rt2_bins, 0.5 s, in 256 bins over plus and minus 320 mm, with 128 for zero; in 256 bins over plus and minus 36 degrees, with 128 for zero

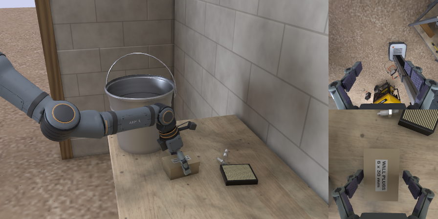R 487 -633 33, 26 -19 -95, -60 -80 0, 100. L 402 336 469, 0 0 -100, 0 -100 0, 106. Camera -332 -1067 682, 77 48 -42, 52 -85 0

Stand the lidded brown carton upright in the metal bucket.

0 128 129 120 144 147 129 83 128 128 128 128 128 128 0
